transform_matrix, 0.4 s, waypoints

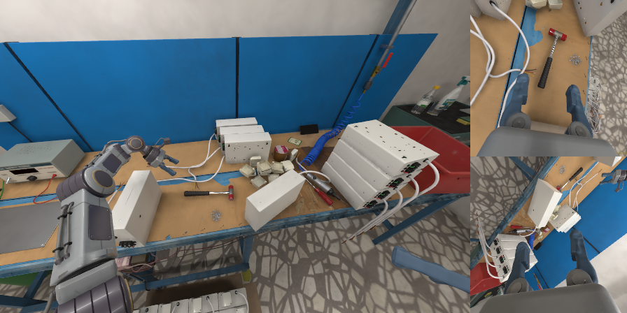R 442 -59 473, 20 66 -73, -59 67 45, 64. L 315 609 209, 52 -38 -76, -55 -84 5, 59. Base. Head 50 43. Camera 213 63 726, 47 56 -68, 77 -64 0
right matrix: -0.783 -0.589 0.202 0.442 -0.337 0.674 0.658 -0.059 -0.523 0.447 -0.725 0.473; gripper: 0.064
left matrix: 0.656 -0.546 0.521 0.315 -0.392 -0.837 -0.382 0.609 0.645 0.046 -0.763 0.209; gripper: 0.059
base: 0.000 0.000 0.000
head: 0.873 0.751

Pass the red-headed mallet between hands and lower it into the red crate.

right matrix: -0.205 -0.949 0.238 0.460 -0.630 0.315 0.710 -0.004 -0.749 -0.004 -0.662 0.449; gripper: 0.056
left matrix: 0.575 -0.604 0.551 0.356 -0.429 -0.797 -0.426 0.587 0.696 0.008 -0.718 0.149; gripper: 0.056
